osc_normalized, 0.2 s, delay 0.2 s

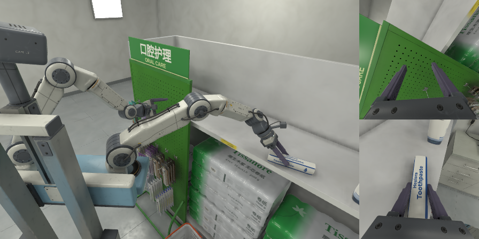R 391 -884 27, -34 -65 -68, -88 47 0, 41. L 648 -325 146, 71 -66 -24, -53 -27 -81, 68. Camera -272 -425 627, 85 3 -52, 4 -100 1

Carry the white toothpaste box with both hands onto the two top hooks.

[0.160, 0.220, -0.006, -0.001, -0.001, -0.020, 0.12, -0.016, -0.174, -0.140, 0.068, -0.169, -0.065, -0.62]
